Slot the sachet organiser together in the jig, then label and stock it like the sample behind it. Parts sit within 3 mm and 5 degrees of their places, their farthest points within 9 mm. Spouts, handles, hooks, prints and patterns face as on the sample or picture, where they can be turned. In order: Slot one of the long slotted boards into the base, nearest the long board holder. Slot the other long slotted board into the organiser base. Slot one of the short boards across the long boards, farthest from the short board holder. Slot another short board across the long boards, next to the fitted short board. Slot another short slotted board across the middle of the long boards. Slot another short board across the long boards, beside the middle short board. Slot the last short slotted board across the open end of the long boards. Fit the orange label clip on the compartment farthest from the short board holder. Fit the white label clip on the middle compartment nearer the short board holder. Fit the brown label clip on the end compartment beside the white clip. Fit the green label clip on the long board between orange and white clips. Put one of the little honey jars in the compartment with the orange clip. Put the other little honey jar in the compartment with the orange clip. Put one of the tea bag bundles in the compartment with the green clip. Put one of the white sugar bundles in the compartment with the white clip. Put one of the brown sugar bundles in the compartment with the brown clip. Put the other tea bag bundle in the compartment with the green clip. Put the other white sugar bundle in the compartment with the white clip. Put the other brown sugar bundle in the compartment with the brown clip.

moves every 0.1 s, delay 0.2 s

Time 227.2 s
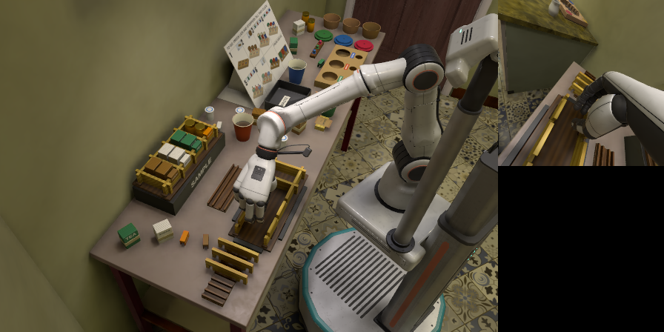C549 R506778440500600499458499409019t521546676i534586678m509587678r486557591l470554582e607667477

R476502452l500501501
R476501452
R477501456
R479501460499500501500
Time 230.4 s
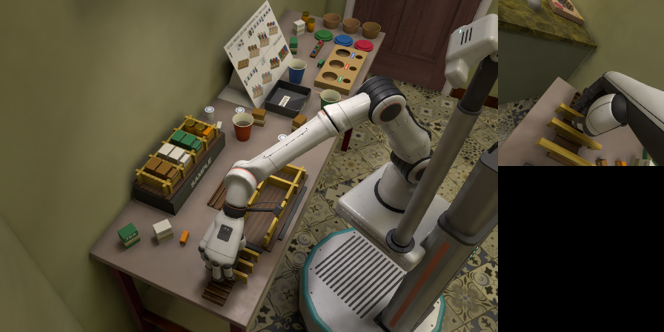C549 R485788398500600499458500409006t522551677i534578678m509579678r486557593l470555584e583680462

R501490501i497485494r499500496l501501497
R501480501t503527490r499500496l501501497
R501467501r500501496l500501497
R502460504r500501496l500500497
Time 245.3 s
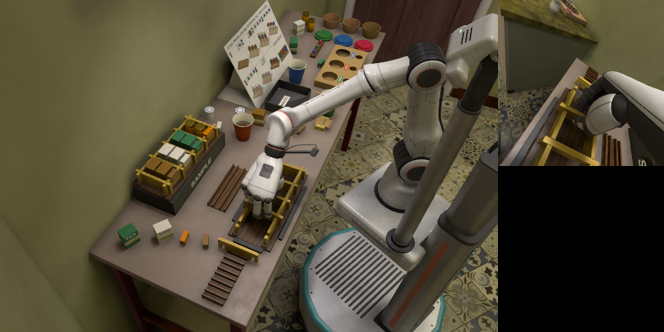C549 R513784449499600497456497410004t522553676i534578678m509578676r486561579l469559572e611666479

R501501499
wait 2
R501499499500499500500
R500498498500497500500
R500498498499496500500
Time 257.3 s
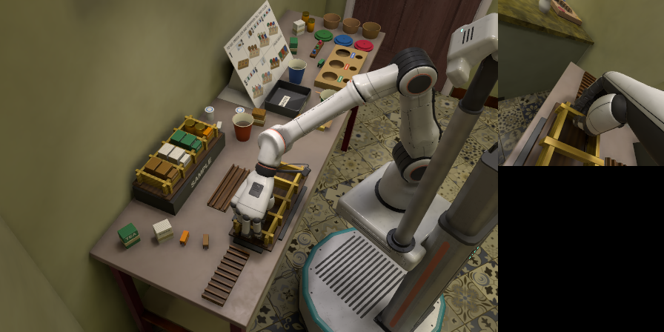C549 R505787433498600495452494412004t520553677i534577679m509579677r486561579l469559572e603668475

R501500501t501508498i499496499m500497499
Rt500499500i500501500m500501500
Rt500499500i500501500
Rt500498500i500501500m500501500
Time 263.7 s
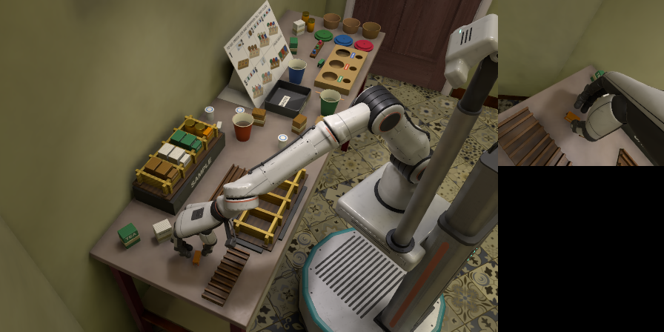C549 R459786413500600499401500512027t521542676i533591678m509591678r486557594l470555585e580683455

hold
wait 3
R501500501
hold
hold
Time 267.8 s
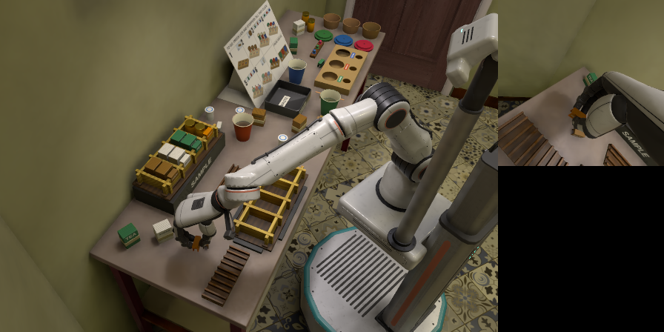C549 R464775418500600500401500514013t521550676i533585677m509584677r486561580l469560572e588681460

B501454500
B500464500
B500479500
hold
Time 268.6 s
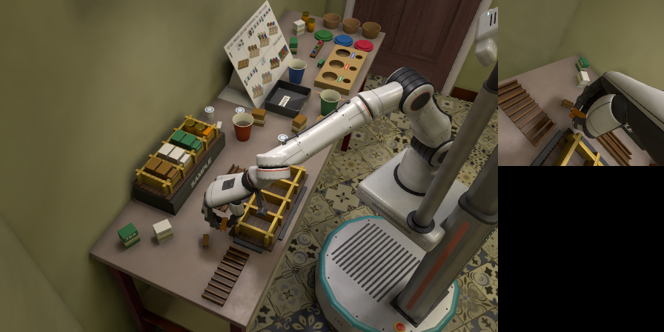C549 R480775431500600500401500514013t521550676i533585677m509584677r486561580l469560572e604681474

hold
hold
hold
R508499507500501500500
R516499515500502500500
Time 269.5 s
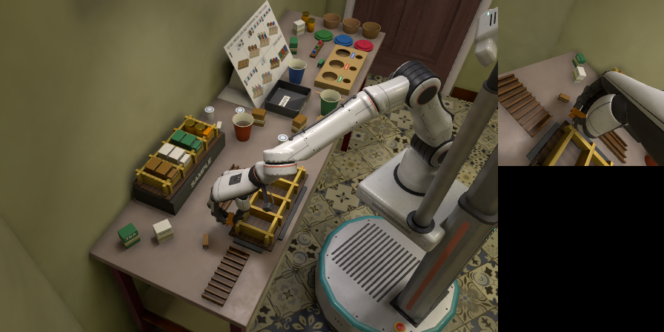C549 R486775437500600500401500517013t521550676i533585677m509584677r486561580l469560572e610677477

R540499535500506499500
R539499536501505499500
R539499536501505499500
R540499536501506499500
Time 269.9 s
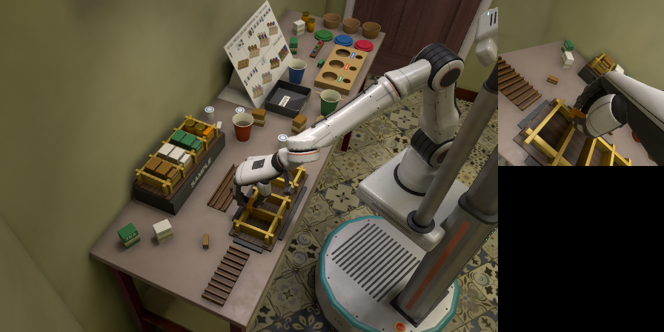C549 R503774452499600499403499525013t521550676i533585677m509584677r486561580l469560572e625669485

R540499536501506499500
R539499536501505498500
R539500537501506498500
R539500536501506499500
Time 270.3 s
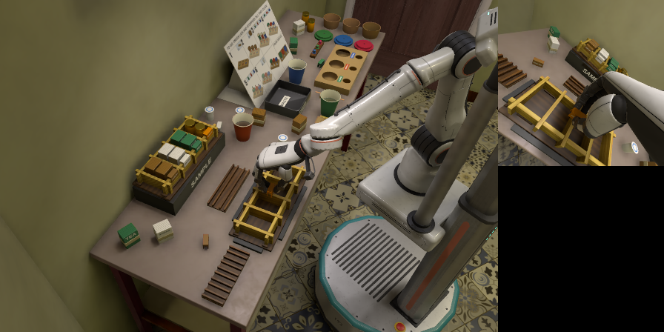C549 R519774467498600499406498533013t521550676i533585677m509584677r486561580l469560572e641665492

R536499533501505499500
R532500529501504499500
R521505519500503498500
R510509510
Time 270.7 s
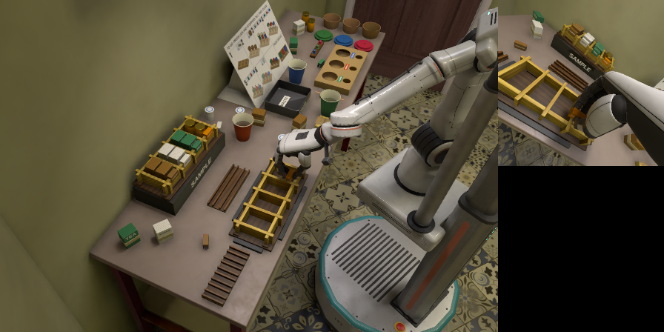C549 R536774483498600499409499540013t521550676i533585677m509584677r486561580l469560572e659664497

R503507503501501499500
hold
R501500501
hold
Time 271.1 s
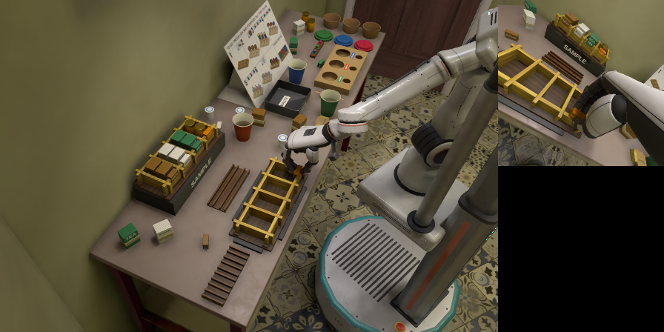C549 R541777488499600499410500543013t521550676i533585677m509584677r486561580l469560572e663664498

hold
R501502501501498500500
R501505501
R501507501500499501500
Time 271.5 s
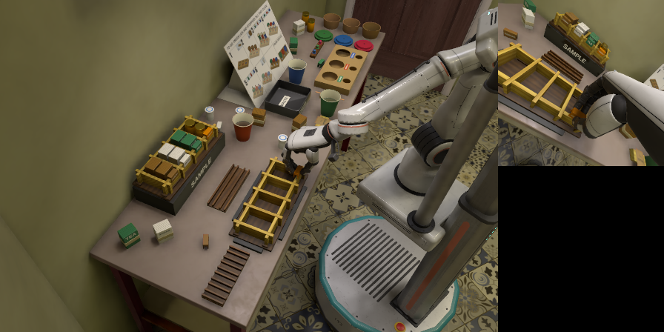C549 R542778488500600500410500543013t521550676i533585677m509584677r486561580l469560572e663664498

R500506500500499501500
R501505501
R501505501
hold
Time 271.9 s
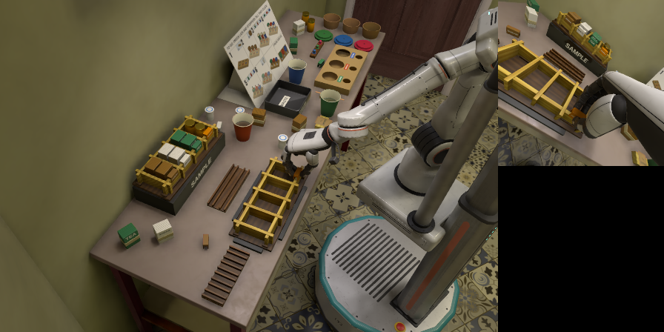C549 R541781488499600501409499541013t521550676i533585677m509584677r486561580l469560572e661664497

R501501500
hold
hold
hold
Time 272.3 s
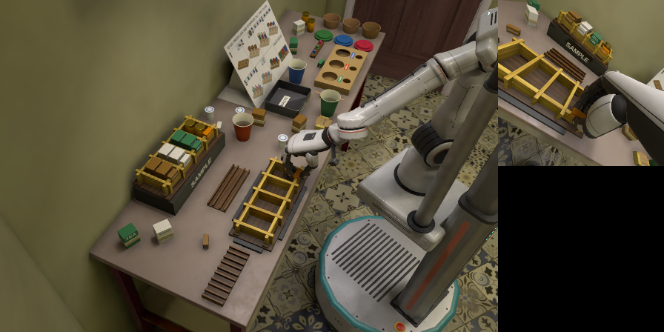C549 R542782488499600501409499541013t521550676i533585677m509584677r486561580l469560572e661664497

hold
R500500501
hold
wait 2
R501503500t501516495i499493498m499491496l501499501
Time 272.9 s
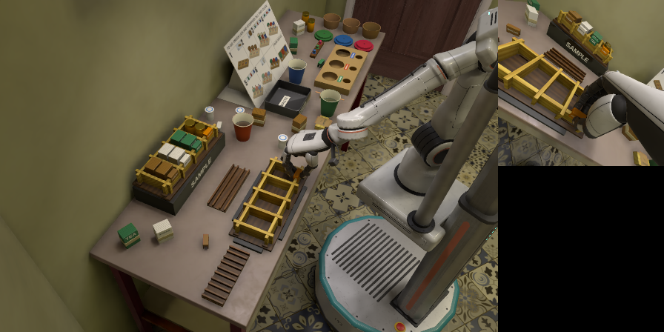C549 R541782488499600501409499541013t521550676i533585677m509584677r486561580l469560572e660664497

R501506500500500501500t502521493i499490497m499489495
R501507501
R501506501t502521493m500489495
R501506501500499501500
R502507501
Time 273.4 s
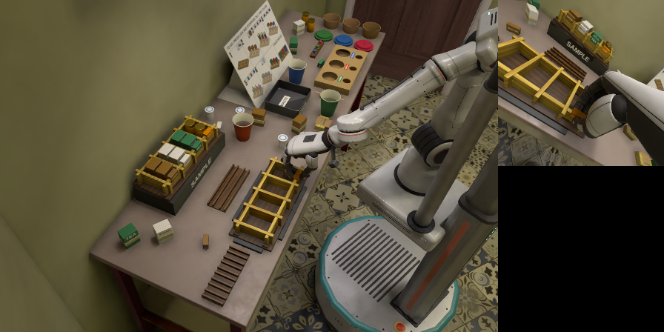C549 R541784488498600501409498541012t521551676i533584677m508583677r486561580l469559573e659664497

R502507501
hold
hold
R501504500t503522492i498490497m499490496
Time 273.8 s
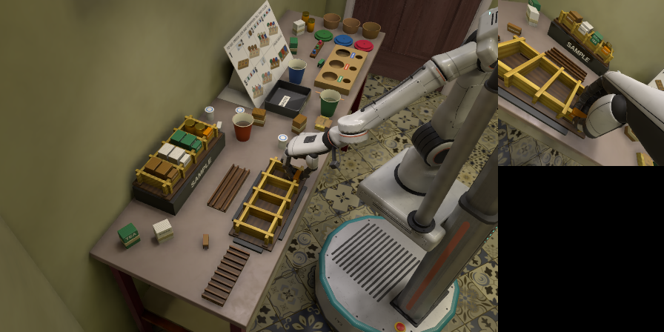C549 R541785488497600501408497540011t521551676i533584677m509583677r486561580l469559573e659664497

R500500500t502517495i499492498m499493497
Rt501506498i500497499m500497499
Rt500499500i500501500m501500500
Rt500499500m500501500
Rt500499500i500502500m500502500
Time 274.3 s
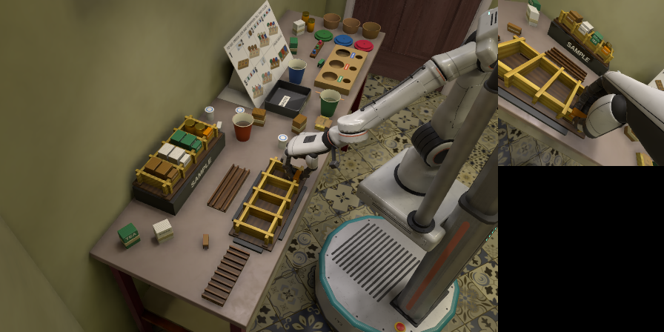C549 R541784488497600501408497540012t521550676i534584678m509583677r486561580l469559573e659664497

Rt500498500i500503500m500503500
R501500501t500498500i500503500
Ri500501500
Rt500498500m500502500r500499502l500499502
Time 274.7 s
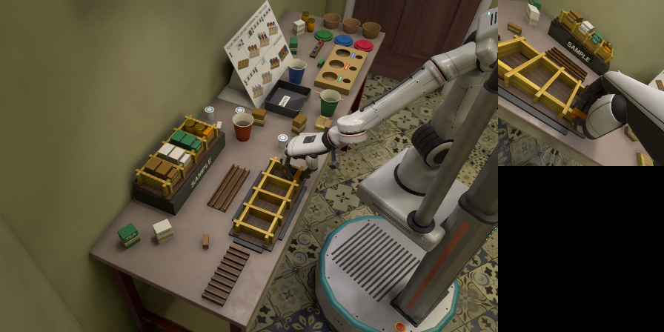C549 R541785488498600501408497540018t521547676i533587677m509586677r486561580l469559573e659664497

Rt501498500i500501500r500500505l500498505
R500498501t501498500m500502500r500498505
R500489502t501498501m500501501r500495506l501498507
R497480505t500498501i500502501m500502501r500497506l501499506
R487478516500498500500r500498505l501499506
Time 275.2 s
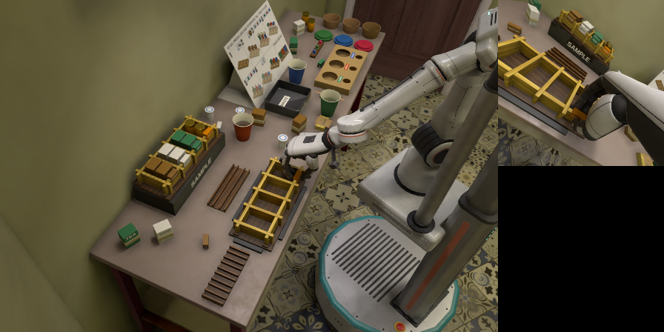C549 R541785488498600501408497540023t521545676i533588678m509589677r486560584l469557577e659664497

R476483528500496500500t500499500l501500503
R469488537500495499500r500500503l501500502
R466490541500495500500
R464491542500495500500r500501502
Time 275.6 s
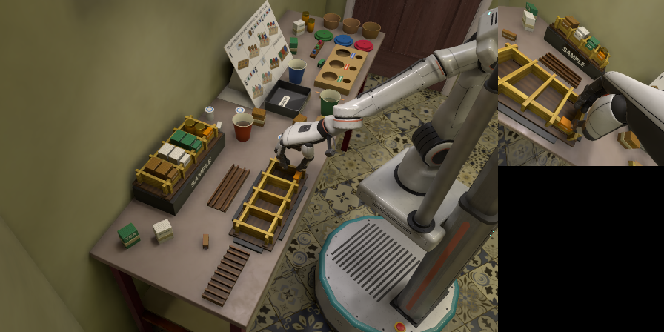C549 R535777495498600501407498537027t521543677i534590678m509590678r486556591l470556584e660664496

R465491542500495500500
R465491543500495501500
R466491543500495501500
R466491542500495501500
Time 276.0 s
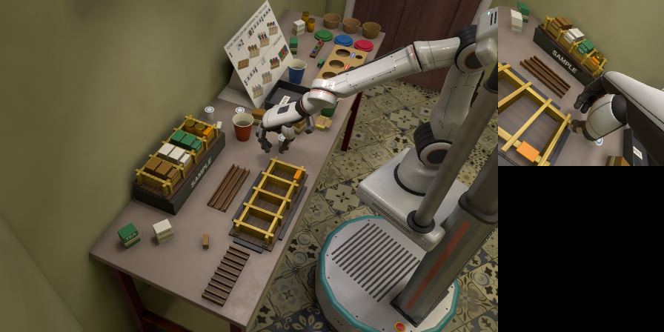C549 R518772514500600500404500528027t521543677i533590679m509590678r486557593l470556585e642664497

R465491543501495501500
R465492542501496500500
R463493541500496500500
R462494539500496499500
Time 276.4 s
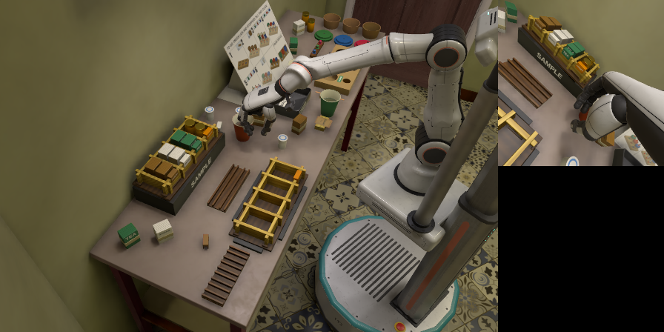C549 R505769530500600500402500521027t521543677i533590679m509590678r486557593l470556585e630667502

R461495537500496497500
R462497533500497496500
R463498530500498496500
R466504527500498496500
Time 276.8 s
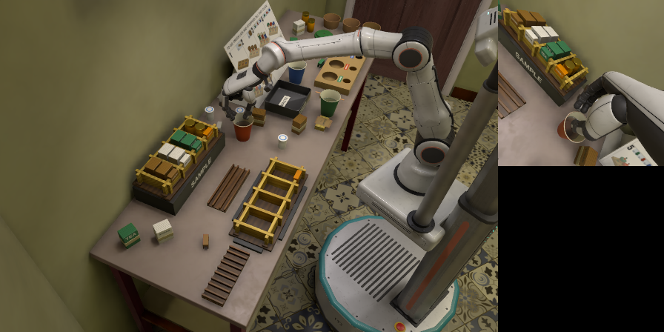C549 R488766547505600499401505515027t521543677i533590679m509590678r486557593l470556585e612675512

R469514524500498496500
R475525519500499497500
R487536509
R497538502500500501500
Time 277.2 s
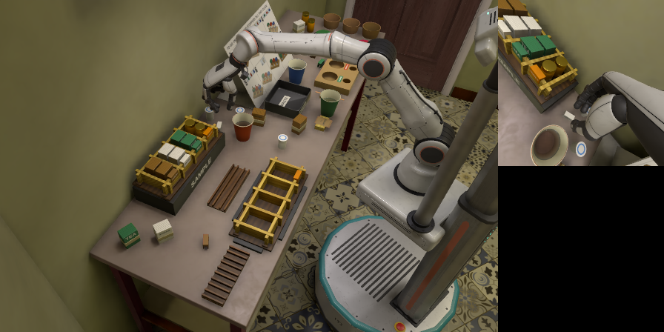C549 R473769559513599499401513511027t521543677i533590679m509590678r486557593l470556585e593692522

R501531499
R501518499
R502508499
hold
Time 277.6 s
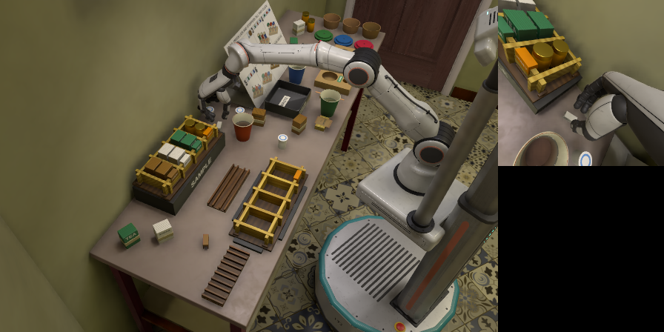C549 R469784562514599498402515510027t521543677i533590679m509590678r486557593l470556585e587700525

hold
R501498500
hold
hold
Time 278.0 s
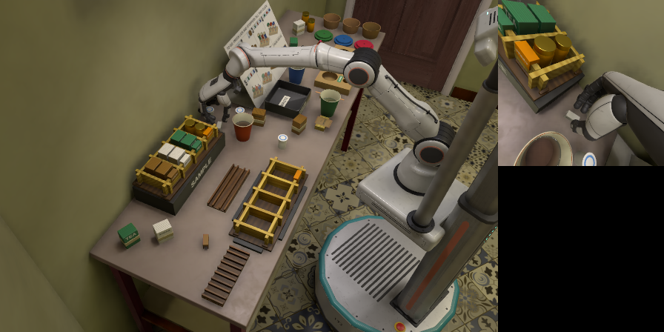C549 R469786562514599498402514511027t521543677i533590679m509590678r486557593l470556585e587700524

R501498500
hold
R502498499
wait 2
R501504499
R500510499500501500500
R500514499
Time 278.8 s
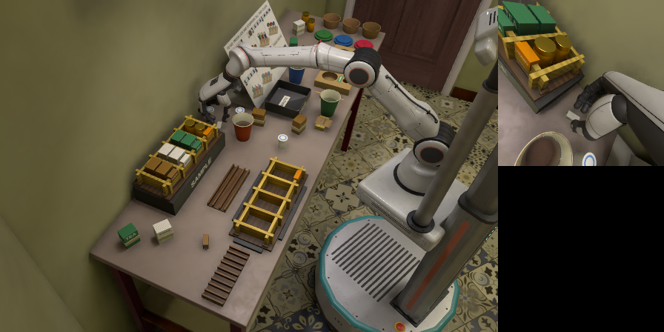C549 R469786562514599498402514511027t521543677i533590679m509590678r486557593l470556585e587699524

R501514499
R502511499
R502507499
R501502500
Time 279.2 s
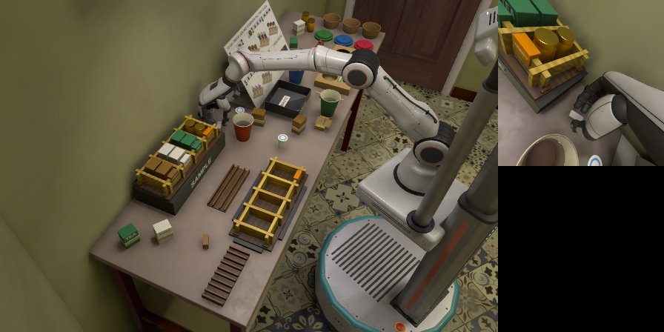C549 R469792561514599498402514511027t521543677i533590679m509590678r486557593l470556585e586701525

R501500500
hold
Rt500503500i500496500m500497500
Rt500505500i500493500m500494500
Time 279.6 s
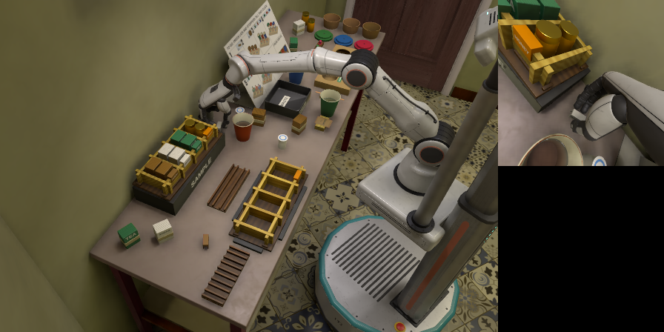C549 R469794561514599498402514511027t521543677i533590679m509590678r486557593l470556585e586701525

Rt500505500
Rt500505500i500493500m500494500
Rt500505500m500495500
Rt500503499i500497499m500498499
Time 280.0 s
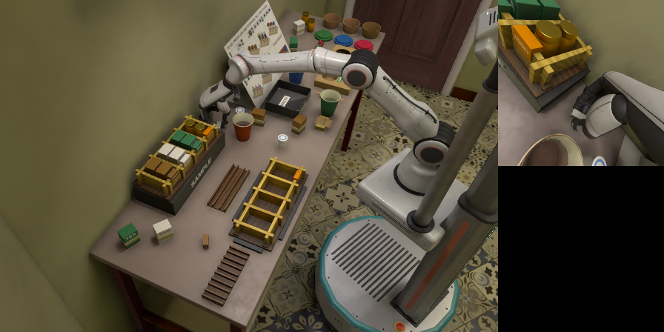C549 R469794561514599498402514511016t521547677i534584679m509585678r486557593l470556585e586701525

Rt501508497i499496498m499497498r500501497l500500497
Rt501512496i499495497m499496497r500500496l501500496
R501497500t501512496m499495497r500500496
R501488500t501512497i499493498m500494498r500500496l501501496
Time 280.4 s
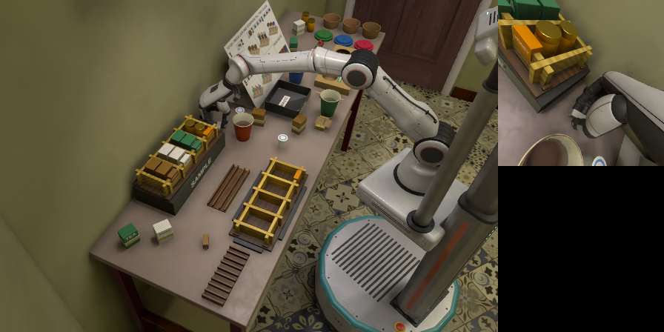C549 R469794561514599498402514511014t521548676i534582678m509583678r486558592l470556583e586701525

R501477500m500494498r500500496
R501462500r500501496l501501497
R502453499r499501496l500501497
R505447497
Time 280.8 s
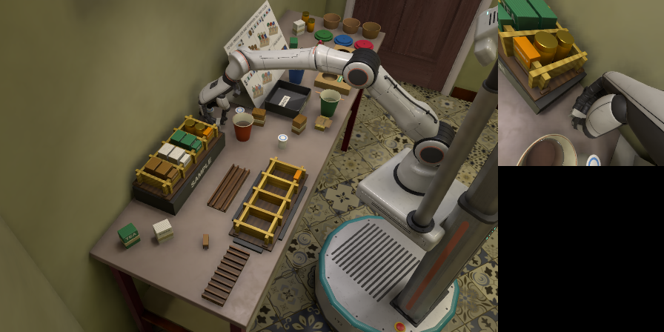C549 R469785561514599498402514511013t521549676i534582678m509583678r486557586l470557578e587699524

R510449493500500501500r499501496l500501497
R520462485500501502500
R530477476501501503500r500501497l500501497
R537489469501501503500
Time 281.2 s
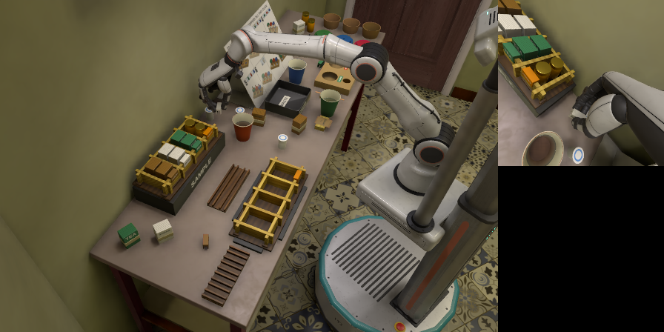C549 R473765558511599498401511512013t521549676i534582678m509583678r486558582l469558574e594690520

R540495466500502504500i498493497r500502498
R540500463500502503500
R539502459500502502500
R536503457500503502500
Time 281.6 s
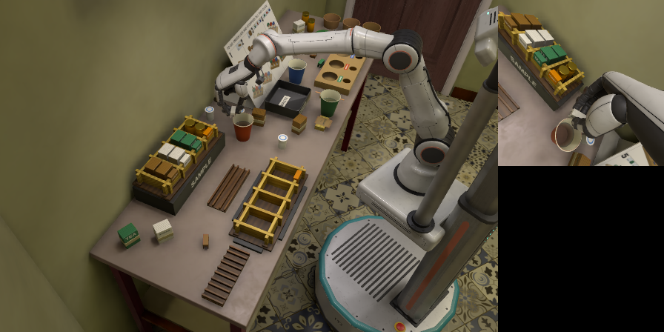C549 R486762546505600499401505515013t521549676i534582678m509583678r486560580l469559573e609677513

R534504455500503501500
R531505452500504500500
R527506450500504499500
R523507450499504498500
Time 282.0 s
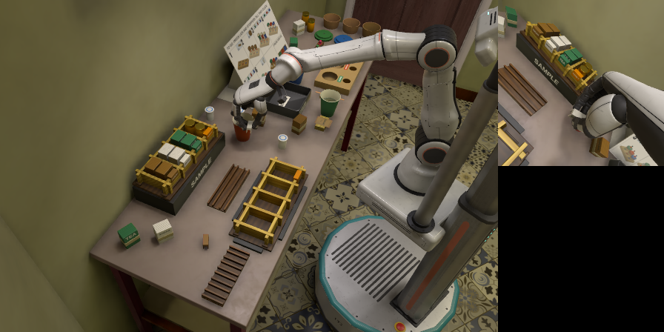C549 R501764527501600500402501519013t521549676i533582678m509583678r486560579l469559572e627668503

R520508449499504498500
R518509448499505498500
R516509448499505497500
R515510448499505497500
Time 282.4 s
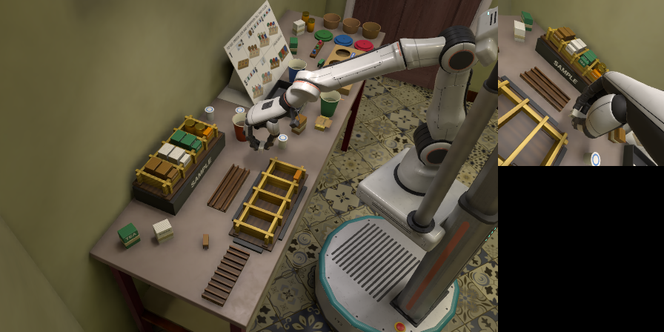C549 R511768505502600500403502526013t521549676i533582678m509583678r486560579l469559572e638665497

R515509448499505498500
R516509447498505498500
R516509447498505497500
R515509451498505497500
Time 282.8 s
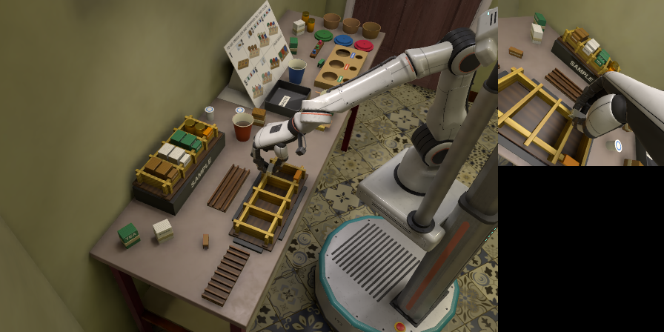C549 R518772482505600499406505534013t521549676i533582678m509583678r486560579l469559572e640665494

R514509453498505498500
R512508461499504498500
R508505473499502498500
R505503485
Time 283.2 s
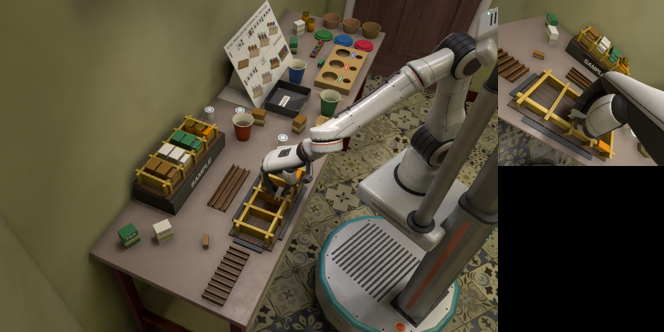C549 R524777458507600497409508542013t521549676i533582678m509583678r486560579l469559572e637665489

hold
R501499499
hold
R500499501
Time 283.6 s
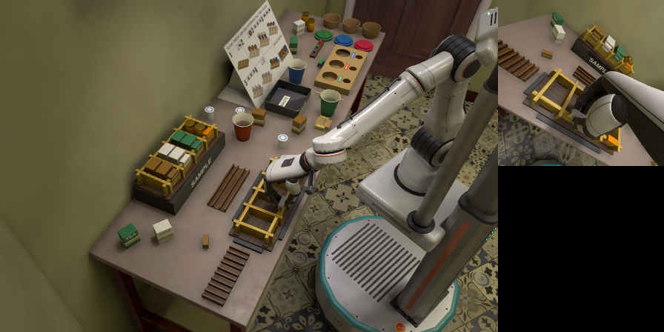C549 R526778454509600496410509542013t521549676i533582678m509583678r486560579l469559572e636666488

hold
hold
R500500501
R500500502
hold
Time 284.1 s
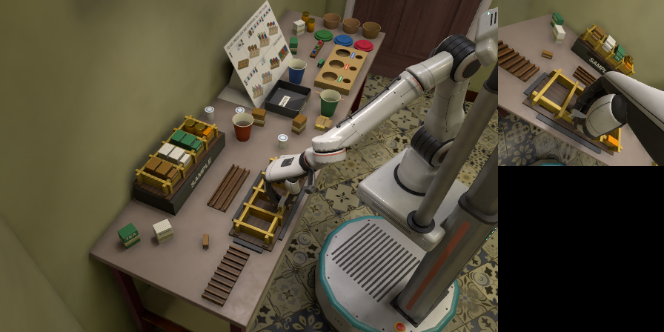C549 R526777454509600496410510542013t521549676i533582678m509583678r486560579l469559572e636666488

Rt502512497m499493497r499501500
hold
R501500500500501500500
R500502500500501501500
